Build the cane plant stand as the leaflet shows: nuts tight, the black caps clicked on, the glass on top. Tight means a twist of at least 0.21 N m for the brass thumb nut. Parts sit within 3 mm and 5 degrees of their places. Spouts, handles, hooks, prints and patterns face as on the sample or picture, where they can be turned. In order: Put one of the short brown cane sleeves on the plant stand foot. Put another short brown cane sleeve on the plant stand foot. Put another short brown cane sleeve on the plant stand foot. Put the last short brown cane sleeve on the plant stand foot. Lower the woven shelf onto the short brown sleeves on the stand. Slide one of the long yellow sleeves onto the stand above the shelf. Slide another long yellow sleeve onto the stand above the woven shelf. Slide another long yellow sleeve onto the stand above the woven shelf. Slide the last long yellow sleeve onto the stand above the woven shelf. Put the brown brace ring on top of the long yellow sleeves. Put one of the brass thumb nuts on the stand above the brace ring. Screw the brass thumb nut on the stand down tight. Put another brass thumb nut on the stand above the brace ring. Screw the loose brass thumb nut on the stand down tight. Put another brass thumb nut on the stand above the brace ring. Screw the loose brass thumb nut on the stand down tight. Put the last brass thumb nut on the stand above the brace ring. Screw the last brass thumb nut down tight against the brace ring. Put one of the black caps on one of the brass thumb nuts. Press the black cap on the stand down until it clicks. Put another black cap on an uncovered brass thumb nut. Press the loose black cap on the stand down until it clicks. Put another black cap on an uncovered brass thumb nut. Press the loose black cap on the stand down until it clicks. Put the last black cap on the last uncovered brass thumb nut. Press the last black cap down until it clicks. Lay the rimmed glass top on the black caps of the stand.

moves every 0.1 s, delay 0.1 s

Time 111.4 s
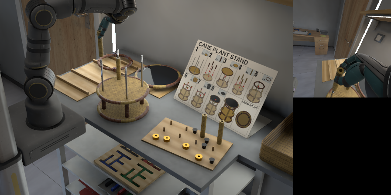C532 R455653620450586494487500599014t512523604i518550606m503551605e414610564

R501505501t501503500m500499500
R500511502499500501500
R500514502498500501500
R500515501
R500515500
R500517500
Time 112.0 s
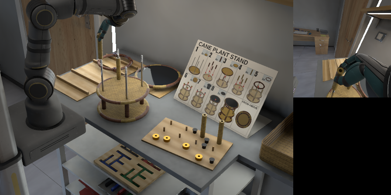C532 R454657621449586492488502599015t512523605i518550606m503551605e414611564

R501527500
R501539500
R501551500
R501559500
R501563500
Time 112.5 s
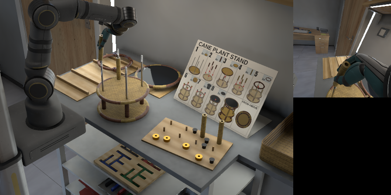C532 R454670621449586492488502599013t513524605i518548605m503551605e417611565

R501563500
R501556500
R501546500
R501534500
R501524500
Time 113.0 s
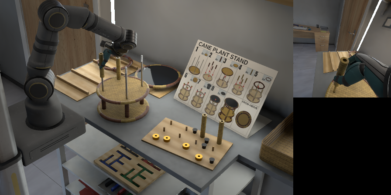C532 R454691621449586492487502599014t513524605i518549605m503551605e425613566

R501515500
hold
hold
hold
hold
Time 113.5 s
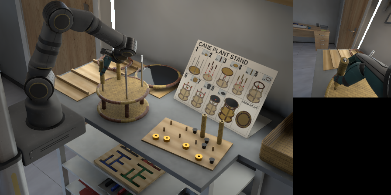C532 R454696621449586492487502599014t513524605i518549605m503551605e427614566

R501501500500496500500
R501501500500492500500
R501502501500485500500
R501502502500480500500
R501503502500476500500
R501504502500474500500
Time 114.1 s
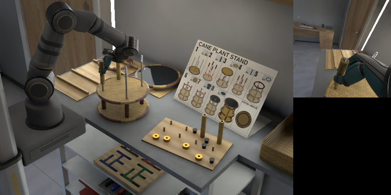C532 R454696621451586486476502597014t513524605i518549605m503551605e430615567

R501504502500474500500
R501505502500476500500
R501508501500482500500
R500512501500488500500
R500515500
